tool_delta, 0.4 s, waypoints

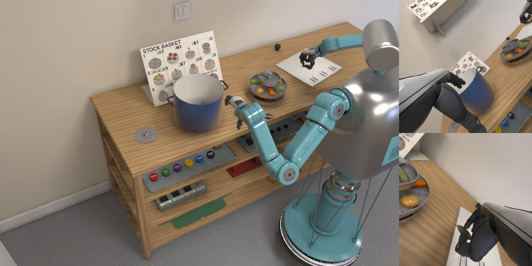R 611 1160 1702, -1 100 3, -43 -3 90, 6, tips 17 31 106, 18 60 108, 6 43 69. L 177 1036 1159, -11 94 32, 31 34 -89, 96, tips 15 12 123, 21 -106 124, 4 -106 125. Base. Camera 2128, 2 70 71, 100 -3 0

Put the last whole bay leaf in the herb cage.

R641482457500499523498t500501499i500497499m500500501 L500500500500500500500 B500500500
